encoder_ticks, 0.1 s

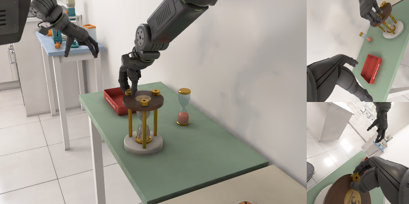R joints 92 34 -130 108 85 -16 -9, 423 -48 174, 0 -1 -100, 16 99 -1, 19, tips 13 23 105, 21 55 105, 5 55 105, -8 34 48, -18 34 44. L joints 62 69 -91 133 27 -54 37, 431 212 229, 20 24 -95, -77 64 0, 81, tips 13 11 103, 20 -89 104, 5 -89 105, -8 -34 56, -18 -32 50. Torso joints 932. Base. Camera -127 -685 533, 65 63 -42, 70 -71 1
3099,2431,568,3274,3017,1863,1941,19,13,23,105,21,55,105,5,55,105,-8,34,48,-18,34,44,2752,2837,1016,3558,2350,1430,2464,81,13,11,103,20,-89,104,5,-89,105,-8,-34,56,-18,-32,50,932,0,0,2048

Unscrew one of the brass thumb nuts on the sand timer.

2995,2449,725,3181,3338,1653,1392,4,13,39,100,19,46,103,5,46,102,-8,34,48,-18,34,44,2754,2835,1016,3557,2352,1429,2463,81,13,10,103,19,-89,104,5,-89,105,-8,-34,55,-17,-32,50,931,0,0,2048
